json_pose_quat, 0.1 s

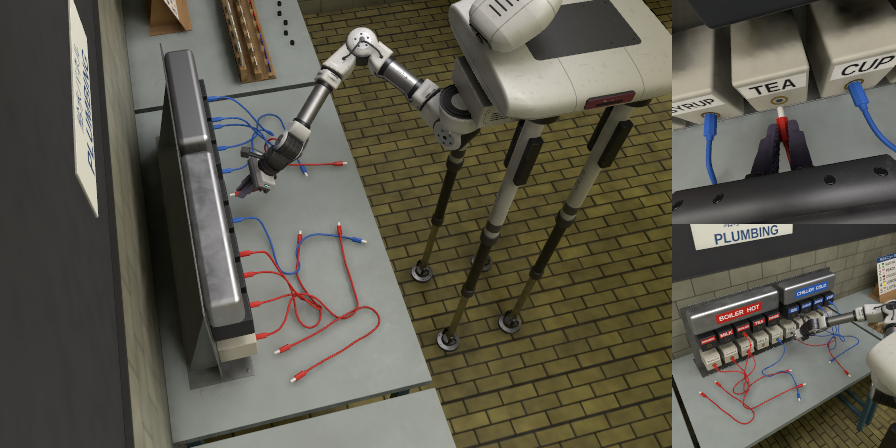R 863 -73 83, 67 -1 -75, 0 -100 1, 12. Base. Camera 936 1148 1640, -17 -55 -82, -97 25 3
{"arm": {"position": [0.863, -0.073, 0.083], "rotation": [0.007, 0.934, 0.001, 0.357], "gripper": 0.012}, "base": [0.000, 0.000, 0.000]}

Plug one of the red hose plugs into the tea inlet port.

{"arm": {"position": [0.871, -0.074, 0.083], "rotation": [0.009, 0.935, 0.000, 0.354], "gripper": 0.000}}
